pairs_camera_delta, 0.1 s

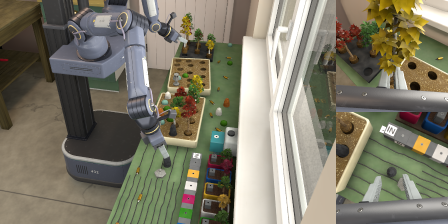R -18 139 1197, 32 68 66, 32 57 -75, 43. L 90 -390 1789, 73 24 64, 43 57 -70, 7. Base. Camera 917, 1 -80 -60

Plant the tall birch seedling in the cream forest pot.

R: position x=+0 y=+0 z=+0 | L: position x=+7 y=+24 z=-32 rotation rx=+0.1 ry=+7.4 rz=+5.7 grip=-1
